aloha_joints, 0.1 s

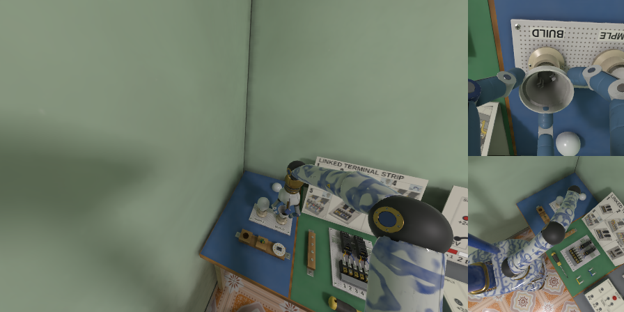R joints -10 43 36 86 152 -60 155, 496 291 85, 0 0 -100, 22 98 0, 50, tips 0 -33 146, 29 16 146, -29 16 146. Torso joints 484. Base. Camera 8 205 724, 63 50 -59, 62 -78 0
[-0.176, 0.752, 0.630, 1.502, 2.657, -1.046, 2.711, 0.35, 0.000, -0.033, 0.146, 0.029, 0.016, 0.146, -0.029, 0.016, 0.146, 0.484, 0.000, 0.000, 0.000]

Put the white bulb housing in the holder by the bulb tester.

[-0.177, 0.755, 0.628, 1.497, 2.661, -1.051, 2.717, 0.24, 0.000, -0.012, 0.139, 0.005, 0.002, 0.135, -0.006, 0.002, 0.136, 0.484, 0.000, 0.000, 0.000]
